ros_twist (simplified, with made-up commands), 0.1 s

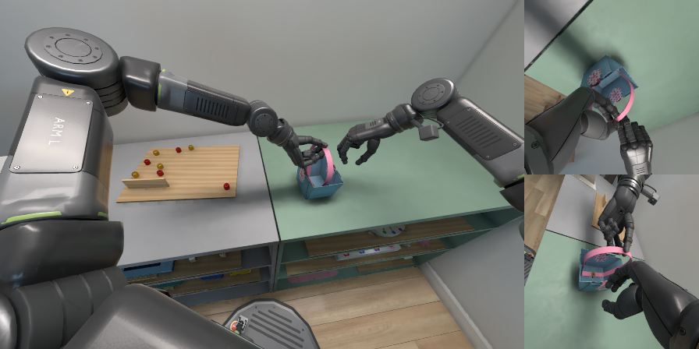R 570 -72 141, 0 0 -100, -2 100 0, 22, tips 15 28 125, 24 65 125, 6 65 125, -10 40 66, -21 39 60. L 543 23 180, 52 -85 -9, 11 -3 99, 0, tips 15 -38 124, 24 -52 125, 6 -53 125, -10 -42 57, -21 -42 51. Base. Head 22 44. Camera 96 31 508, 63 27 -73, 37 -93 -2

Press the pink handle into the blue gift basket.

right_twist: {linear: {x: 0.000, y: 0.000, z: 0.000}, angular: {x: 0.00, y: 0.00, z: 0.00}}
right_gripper: {position: 0.022}
right_thumb: {thumb_x: 0.000, thumb_y: 0.000, thumb_z: 0.000}
right_index: {index_x: 0.000, index_y: 0.000, index_z: 0.000}
right_middle: {middle_x: 0.000, middle_y: 0.000, middle_z: 0.000}
right_ring: {ring_x: 0.000, ring_y: 0.000, ring_z: 0.000}
right_little: {little_x: 0.000, little_y: 0.000, little_z: 0.000}
left_twist: {linear: {x: 0.007, y: -0.003, z: -0.011}, angular: {x: 0.00, y: 0.00, z: 0.00}}
left_gripper: {position: 0.000}
left_thumb: {thumb_x: 0.000, thumb_y: 0.000, thumb_z: 0.000}
left_index: {index_x: 0.000, index_y: 0.000, index_z: 0.000}
left_middle: {middle_x: 0.000, middle_y: 0.000, middle_z: 0.000}
left_ring: {ring_x: 0.000, ring_y: 0.000, ring_z: 0.000}
left_little: {little_x: 0.000, little_y: 0.000, little_z: 0.000}
cmd_vel: {linear: {x: 0.000, y: 0.000}, angular: {z: 0.00}}
head: {pan: 0.00, tilt: 0.00}
